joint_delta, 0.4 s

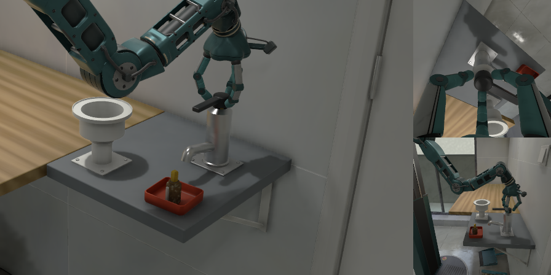R joints 1 30 92 11 -83 165, 586 9 1042, -1 0 -100, -96 -28 1, 40, tips 0 -27 151, 25 15 151, -25 15 152. Torso joints 814. Base. Camera -416 -964 1606, 64 64 -43, 73 -68 8

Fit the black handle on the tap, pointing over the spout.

R501521592500394519535t500482501i514508502m486509501 B500500500
